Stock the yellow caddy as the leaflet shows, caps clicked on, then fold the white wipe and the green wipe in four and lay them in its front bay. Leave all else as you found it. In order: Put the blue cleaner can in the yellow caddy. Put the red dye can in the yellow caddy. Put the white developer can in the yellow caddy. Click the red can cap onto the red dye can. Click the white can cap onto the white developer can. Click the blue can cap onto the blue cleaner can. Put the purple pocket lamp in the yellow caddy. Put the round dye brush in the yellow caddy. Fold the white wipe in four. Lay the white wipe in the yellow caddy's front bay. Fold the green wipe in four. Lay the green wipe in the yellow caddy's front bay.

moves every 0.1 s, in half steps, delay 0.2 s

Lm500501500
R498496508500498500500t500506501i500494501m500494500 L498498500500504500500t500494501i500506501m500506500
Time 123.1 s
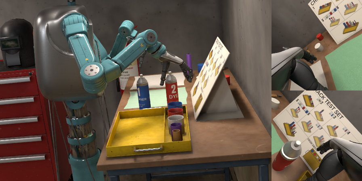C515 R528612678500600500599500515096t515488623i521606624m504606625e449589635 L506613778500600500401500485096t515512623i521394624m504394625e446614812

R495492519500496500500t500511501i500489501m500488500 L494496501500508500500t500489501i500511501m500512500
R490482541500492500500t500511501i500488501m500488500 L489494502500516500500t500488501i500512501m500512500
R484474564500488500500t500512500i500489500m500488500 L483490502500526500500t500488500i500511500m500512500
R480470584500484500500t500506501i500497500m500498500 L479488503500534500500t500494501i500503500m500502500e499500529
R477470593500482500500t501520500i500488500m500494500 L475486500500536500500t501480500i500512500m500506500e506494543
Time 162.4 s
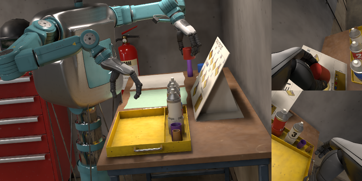C515 R479599599498600499595501467067t515506625i521587626m504587625e385560597 L543584676500600501435499576039t515482624i520428625m505427625e543544768

L445528406t503472493i500517496m500510497e475512399
L445528406t503469491i499519494m500511496e468514402
L446526409t503467490i499520494m500512496e462512404
L455522423
L468514445
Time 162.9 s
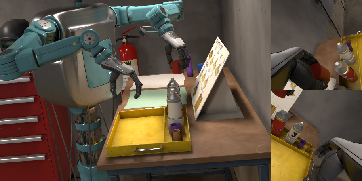C515 R479599599498600499595501467067t515506625i521587626m504587625e385560597 L528592651500600501435499576040t515482624i521428625m504427625e538545741

L482508471
L495504488t503474494i499516496m500509498
Lt502477495i500514497m500508498
L500500500
hold
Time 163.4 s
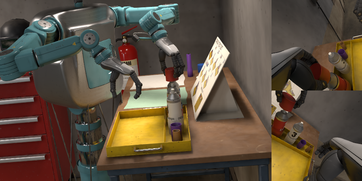C515 R479599599498600499595501467067t515506625i521587626m504587625e385560597 L522595640500600500435500576040t515482624i521427625m504427625e531547729

hold
L500510500
L498522500499500498500
L498534500
L498542500
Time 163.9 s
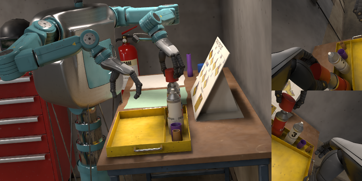C515 R479599599498600499595501467067t515506625i521587626m504587625e385560597 L522597640500600500435500576041t515483624i522427625m504427625e531549729

L500542500
L500540500
L500534500
L500528500e498508500
L500528502t503473493i499515496
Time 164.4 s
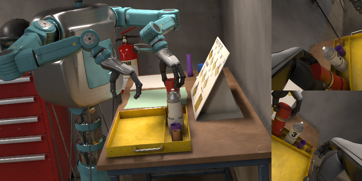C515 R479599599498600499595501467067t515506625i521587626m504587625e385560597 L522607640501600499435501576043t515484624i522427625m504426626e531555729

L500532502t504469492i498517495m501511497
L500532502t503466492i499520495m501512497
L500528502t503465491i499521495m501513497
L500516502
L500504502
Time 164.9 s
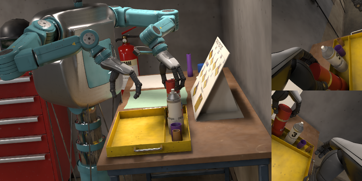C515 R479599600498600499595501467067t515506625i521587626m504587625e385560597 L522607640501600498435502576043t515485624i521427625m504426625e531554729

L500492502
L500484502
L500482502t503468492i499519495m500512497
Lt503466491i499520494m500513496
L500496500t503465490i499521494
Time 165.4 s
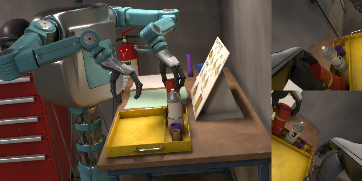C515 R479599599498600499595501467067t515506625i521587626m504587625e385560597 L522605640501600499435501576043t515485624i521427625m504426626e531553729

hold
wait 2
L500502500
L500506500t502473494i499516496m501510497
L500510500t501491499i500505499m500504499
L500510500t500501500i500499500m500499500
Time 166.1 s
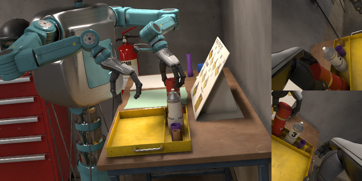C515 R479599599498600499595501467067t515506625i521587626m504587625e385560597 L522606640501600499435501576043t515485624i521427625m504426626e531553729

Lt500501500i500499500m500499500
Lt500501500i500498500m500498500
Lt500501500i500498500m500498500
Lt500504500i500494500m500495500
Lt500508500i500490500m500490500
Li500490500m500490500
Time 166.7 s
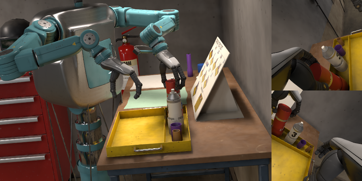C515 R479599599498600499595501467067t515506625i521587626m504587625e385560597 L522607640501600499435501576050t515488625i521424625m504423626e531554729

Lt500504500
Lt500501500
R503496503 L500494500
R510492509 L500484500t500499500
R522482518500502498500 L501466504
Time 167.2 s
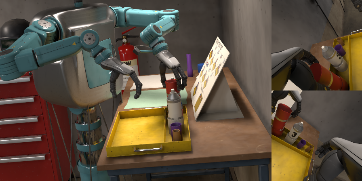C515 R479599599498600499595501467067t515506625i521587626m504587625e385560597 L522607640501600500435501576068t515495625i521413625m503412626e531554729

R535474527 L506446510
R537472527 L519440525e517462525
R528478521 L533452549e529468550
R516486512 L545474569e535484568
R507494506 L551496576e534498578
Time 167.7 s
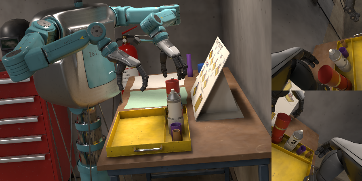C515 R486593605499600499594501467067t515506625i521587626m504587625e395561596 L526595646501600499435501576067t515494625i521413625m503412626e534547734

Re500494498 L554508575
L550514572
L541512559
L527508540
L515504522
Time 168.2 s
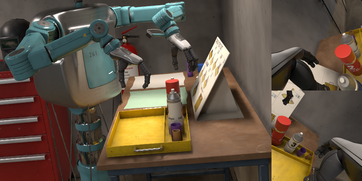C515 R487592606499600499594501467067t515506625i521587626m504587625e396561596 L538596664501600499435501576067t515494625i521413625m503412626e542548755

hold
hold
hold
B499503503
B496510511
B492520521
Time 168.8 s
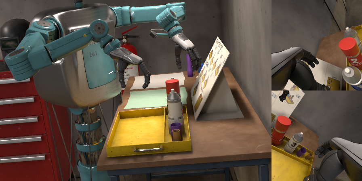C515 R487592606499600499594501467067t515506625i521587626m504587625e396561596 L540596667501600500435501576067t515494625i521413625m503412626e542549758

R502498507500500500500 B487531532
B482540542
B479547551
B476553557
B474557561
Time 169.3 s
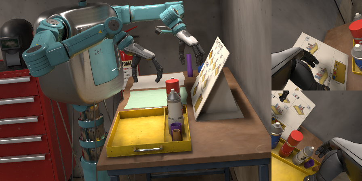C515 R501592626499600500597501476067t515506625i521587626m504587625e411561608 L548596692501600500428501569067t515494625i521413625m503412626e541549783

B473559563
B473558563
B474556561
B476552556
B479547550
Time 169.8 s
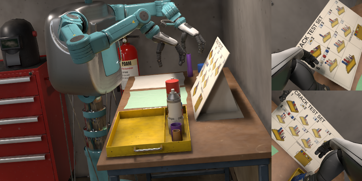C515 R528592687499600499600501501067t515506625i521587626m504587625e448561650 L557596763501600500413501549067t515494625i521413625m503412626e525549854

B483539543
B487530534
B491521523
B496511511
hold
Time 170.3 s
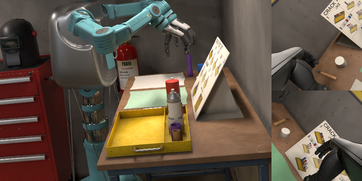C515 R537592727499600499599501517067t515506625i521587626m504587625e462561674 L553596807501600500406501534067t515494625i521413625m503412626e510549886

hold
hold
hold
hold
hold
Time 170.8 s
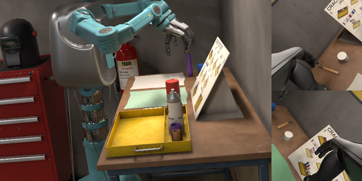C515 R537592731499600499598501519067t515506625i521587626m504587625e463561677 L552596811501600500405501533067t515494625i521413625m503412626e508549890

hold
hold
R501500502 L501500502
R508504510 L507504512
R515512522 L519510525
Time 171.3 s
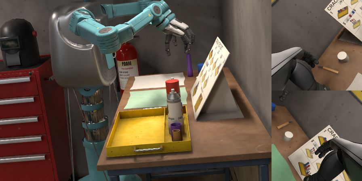C515 R537592732500600499598501519067t515506625i521587626m504587625e463561677 L552596812501600500405501533067t515494625i521413625m503412626e508549891

R528520546 L534520547
R542528566 L547526567
R549534578 L557532580
R552538581 L558534582
R552540581500500498500 L556540582e482512531
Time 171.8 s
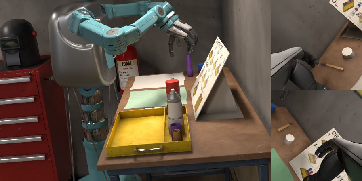C515 R543596740499600499598501519067t515506625i521587626m504587625e472565683 L559600821501600500405501532067t515494625i521413625m503412626e505551896

R551544578 L553548577500500500500
R546556573 L547562567
R543566568 L540578557
R542572564502500499500e528526564 L535584550500500500500
R540572563 L532578545
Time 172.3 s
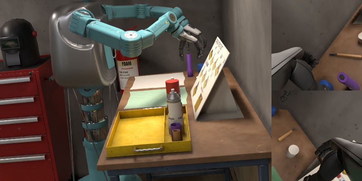C515 R556608761499600499598501519067t515506625i521587626m504587625e486572701 L573612841500600500406500533067t515494625i521413625m503412626e501556903

R539570561 L524558535
R536564556 L515538522
R527548542 L508518510
R519530525
R508516510
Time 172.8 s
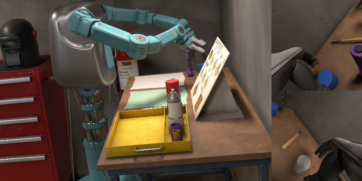C515 R567627778499600500598501519067t515506625i521587626m504587625e493579722 L580629852500600500406500533067t515494625i521413625m503412626e501564901

hold
R500502500 L500500500
hold
hold
hold
hold
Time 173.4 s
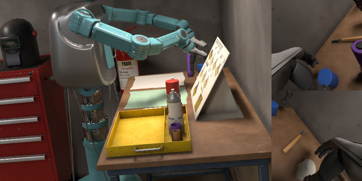C515 R569630781500600500598500519067t515506625i521587626m504587625e494580724 L581630852500600500406500533067t515494625i521413625m503412626e501564901

R500500498
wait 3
R500510500
R500524500t500502500i500498500m500497500
R500542500t500504500i500495500m500495500
R500552500t500504500m500495500
R500548500t500504500i500495500m500495500
R500534500t500504500i500495500m500495500
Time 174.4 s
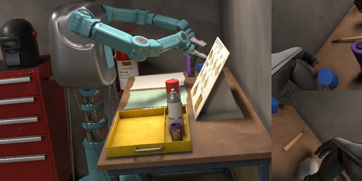C515 R569636780500600500598500519061t515508625i521584626m504584625e492583725 L581630852500600500405500533067t515494625i521413625m503412626e501564901

R502516500t500504500i500495500m500495500
Rt500504500i500495500m500495500
R500500500t500504500i500495500m500495500
Rt500504500i500495500m500495500
Rt500501500i500499500m501500500
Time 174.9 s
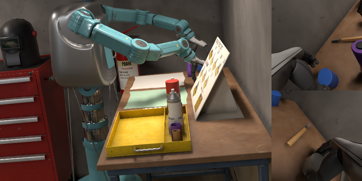C515 R569642780500600500598500519049t515513625i521578626m504577625e492585726 L581630852500600500406500533067t515494625i521413625m503412626e501564901

Rt501513498i499493498m500497499
Rt502526495i499485497m500493498
Rt502533492i499479495m500490497
Rm501490497
R500492500t502532491i499477494m501487497
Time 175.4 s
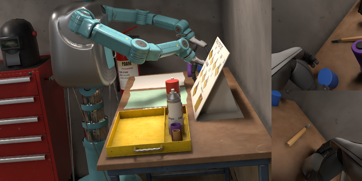C515 R569642780500600500598500519044t515516624i521575625m504575625e492585726 L581630852500600500406500533067t515494625i521413625m503412626e501564901

R500478500 L500500498
R494454492500502500500e506480477
R485432478e504472458
R473418460500504500500
R461420447500506500500
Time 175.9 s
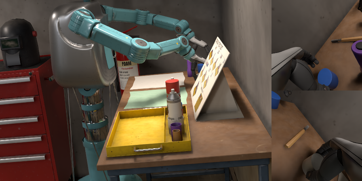C515 R569637780500600500598500518040t515518624i521573625m504573625e492583724 L581630851500600500406500533067t515494625i521413625m503412626e501564901

R455422438500506502500
R452424435500506502500
R449434430500508502500
R445450423500508502500
R442464416500508502500e449474422
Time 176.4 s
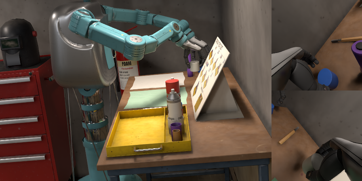C515 R558615765501600500599499513040t515518624i521573625m504573625e486575703 L581630851500600500406500533067t515494625i521413625m503412626e501564901

R442474410500510502500
R447476405500510502500
R459478399500510502500
R470480396500510502500
R478480394500510502500
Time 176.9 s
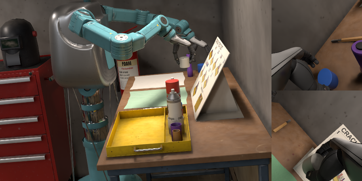C515 R543606742501600500600499505040t515518624i521573625m504573625e470569684 L581630851500600500406500533067t515494625i521413625m503412626e501564901

R480478394500510500500
R482478395500510500500
R483478393500510502500
R483478393500510502500
R483478393500510500500
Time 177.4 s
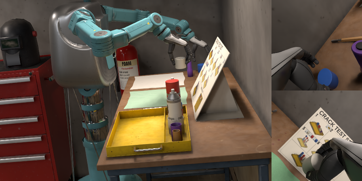C515 R538601717500600500600500497040t515518624i521573625m504573625e456562674 L581630851500600500406500533067t515494625i521413625m503412626e501564901

R480478394500510500500
R481478392500510500500
R483478393500508500500
R482478395498510500500
R482480395498510500500
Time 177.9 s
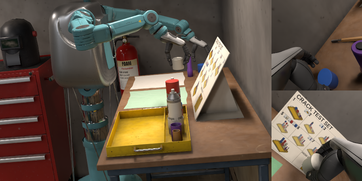C515 R533595686500600500599500487040t515518624i521573625m504573625e438552668 L581630851500600500406500533067t515494625i521413625m503412626e501564901

R483484393500510500500
R483486393500510500500
R481492392500510500500
R481496392498510500500
R481498390498510500500
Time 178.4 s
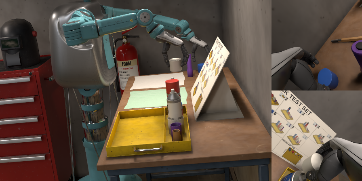C515 R529591661500600500598500479040t515518624i521573625m504573625e433548667 L581630851500600500406500533067t515494625i521413625m503412626e501564901

R483498393500510500500
R482506395500510500500
R483520401498510500500
R487524419498508500500e530508503
R491522444
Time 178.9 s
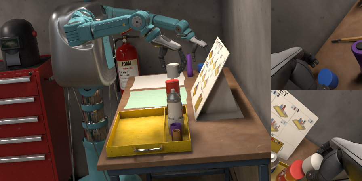C515 R523591630500600500595500470040t515518624i521573625m504573625e437551668 L581630851500600500405500533067t515494625i521413625m503412626e501564901

R495512468498504500500
R499508487498502501500
hold
hold
hold
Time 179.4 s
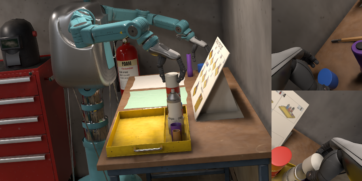C515 R521595620500600500594500467040t515518624i521573625m504573625e441552669 L581630851500600500406500533067t515494625i521413625m503412626e501564901

R498514500 L500510500
R499530498500500498500 L500524500500500502500t500498500i500503500m501503500
R498546500 L502544500t500496500i500505500m501505500
R500552500 L502554500i500505500m500505500
R500548500t503532491i500479494m500488496 L500548500t500496500i500505500m500505500
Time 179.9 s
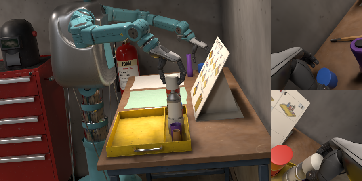C515 R521599620501600500594499467040t515518624i521573625m504573625e440553669 L581633851499600500405499533064t515494625i521414625m504413626e501566900

R500538500 L500532498t500496500i500505500m500506500e503508488
R500532500 L500516500t500496500i500505500m500506500
R500532500 Lt500496500i500505500m500506500
R500534500 Lt500496500i500505500m500506500
R500528500 Lt500501500i500502500m500506500
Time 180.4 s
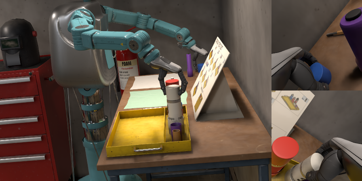C515 R521607620502600499594498467042t515516624i522573625m504573625e441554669 L581642852500600500405500533051t515488625i521422625m504422626e501569897

R500518500 Lt501494499i500503499m500502499
R500506500 Lt501481497i499510498m500505498
R500494500 Lt502468493i499518496m500508497
R500484500 Lt502467492i499520495m500510497
R500482500 Lt503467491i499522494m501513496
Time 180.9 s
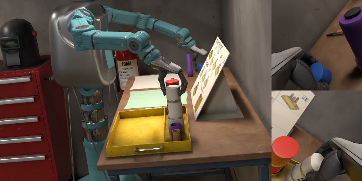C515 R521607620501600499594499467043t515516624i522573625m504573625e441555669 L581642851499600500405500533045t515486624i521425625m504426625e501569897

Li499523494
hold
R500498500
hold
hold
